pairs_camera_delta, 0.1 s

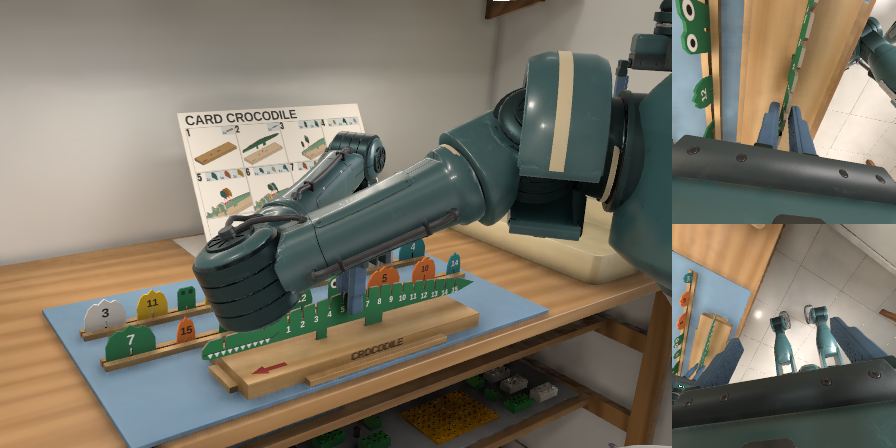R 468 -146 971, -5 95 31, 97 12 -21, 110. L 19 109 946, -3 95 31, 57 27 -77, 13. Base. Camera 469, 4 -95 -31

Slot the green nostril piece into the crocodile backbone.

R: position x=+0 y=+0 z=+0 | L: position x=+0 y=-27 z=-8 rotation rx=+0.1 ry=+0.0 rz=+0.0 | base forward=+0 left=+0 turn_left=+0.0
